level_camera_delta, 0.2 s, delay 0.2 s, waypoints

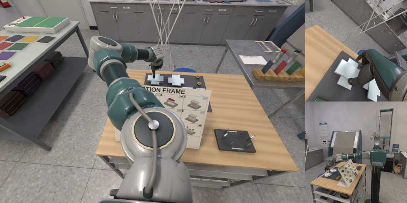R 12 560 728, 1 100 1, 8 -1 100, 46, tips 15 5 125, 15 88 126, 6 44 74, -10 40 66, -22 39 59. Base. Head -86 50. Camera 640, 0 77 64, 100 0 0

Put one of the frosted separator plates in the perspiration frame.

R468535502500500500501t500500500i500500500m500500500r500500500l500500500 B499501500 E501500
